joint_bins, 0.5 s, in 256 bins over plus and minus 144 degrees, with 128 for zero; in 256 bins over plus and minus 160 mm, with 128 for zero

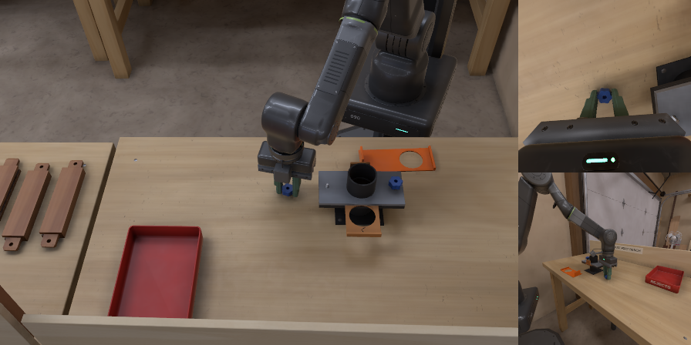R joints 4 38 84 0 58 -14, 560 -97 19, -1 0 -100, -18 98 0, 25. Torso joints 331. Base. Camera 1215 213 972, -55 -31 -78, -43 90 -6

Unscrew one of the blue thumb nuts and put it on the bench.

128 128 128 128 128 129 86 128 128 128 128
